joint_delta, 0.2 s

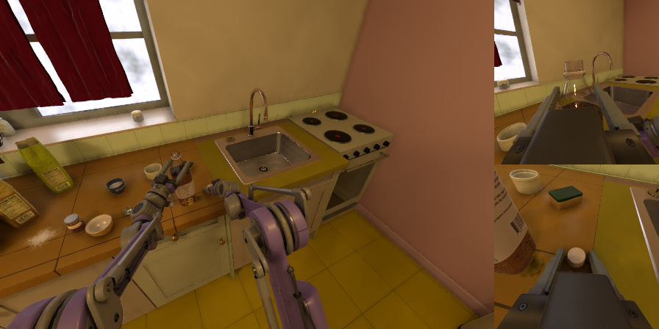R joints 5 39 124 22 32 -27, 740 -196 16, 81 13 -57, 15 -99 0, 50. L joints -10 37 120 116 34 -116, 726 -81 218, 74 -65 17, -65 -76 0, 67. Torso joints 314. Camera 34 -40 698, 70 -36 -61, -46 -89 0

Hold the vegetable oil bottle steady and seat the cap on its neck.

R500500500498499502497 L500500500500500500496
